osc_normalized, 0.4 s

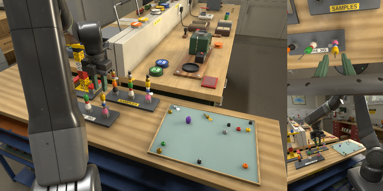R 432 317 174, -1 0 -100, 24 -97 0, 30. Base. Camera -19 -256 624, 64 50 -58, 60 -80 -3

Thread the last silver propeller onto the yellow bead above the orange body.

[0.210, -0.197, 0.407, 0.000, -0.003, 0.182, 0.64, 0.000, 0.000, 0.000]
